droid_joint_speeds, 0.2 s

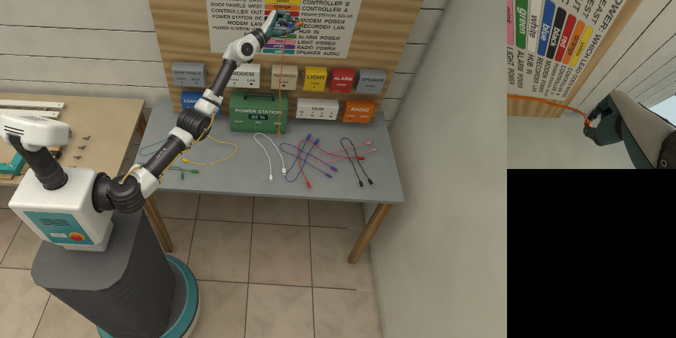R joints 91 31 36 -43 -26 -31, 612 -699 1499, 13 -99 -4, 88 10 46, 0, tips 15 36 125, 16 58 126, 7 45 64, -11 43 57, -22 42 52. Torso joints 373. Base. Camera -545 -595 2168, 60 2 -80, 5 -100 1

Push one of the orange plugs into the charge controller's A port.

[-0.05, 0.03, 0.11, 0.08, -0.07, -0.07, 1.00, 0.000, 0.000, 0.000, 0.000, 0.000, 0.000, 0.000, 0.000, 0.000, 0.000, 0.000, 0.000, 0.000, 0.000, 0.000, 0.000, 0.000, -0.005, 0.02]
